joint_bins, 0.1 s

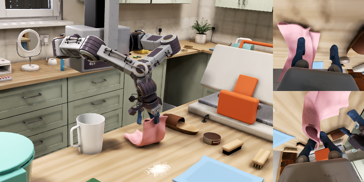R joints 103 6 50 60 36 -46 -104, 483 -34 135, -9 42 -90, -99 2 11, 4. L joints 98 4 64 100 66 9 -5, 363 35 74, 23 1 -97, 17 98 5, 69. Torso joints 686. Base. Camera 1371 -933 671, -71 63 -31, 65 76 6

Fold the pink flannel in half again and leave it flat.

136 133 131 140 131 132 131 2 131 143 126 142 116 136 111 254 128 128 128 128
